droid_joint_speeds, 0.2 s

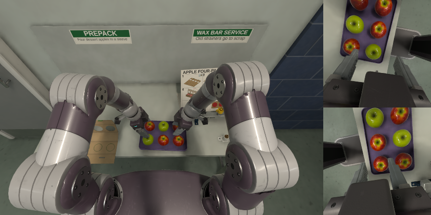R joints -7 14 39 104 44 28 -122, 379 -76 191, -1 33 -94, 100 -1 -1, 48. L joints -6 3 57 92 39 32 -118, 382 75 194, 1 -34 -94, -100 -1 0, 82. Torso joints 812. Base. Head 0 53. Camera 14 -4 859, 60 0 -80, 0 -100 0

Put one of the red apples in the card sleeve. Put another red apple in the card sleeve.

[-0.02, 0.00, -0.01, 0.01, 0.00, -0.01, 0.03, 0.49, 0.02, -0.01, 0.01, 0.00, 0.01, 0.01, -0.03, 0.13, 0.000, -0.024, -0.110, 0.04, 0.00, 0.00]
